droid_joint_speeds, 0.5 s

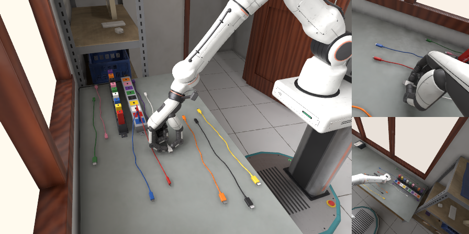R joints 9 44 99 -108 -25 128, 706 16 3, -13 35 -93, 99 -3 -15, 0, tips 24 49 156, 26 80 157, 9 62 98, -14 57 88, -30 57 79. Torso joints 566. Base. Camera 881 637 651, -25 -76 -61, -95 31 0

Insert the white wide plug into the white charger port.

[0.00, -0.11, 0.03, -0.17, -0.05, 0.21, 1.00, 0.000, 0.000, 0.000, 0.000, 0.000, 0.000, 0.000, 0.001, -0.010, 0.000, 0.003, -0.010, -0.002, 0.003, -0.010, 0.000, 0.000, 0.000, 0.000]
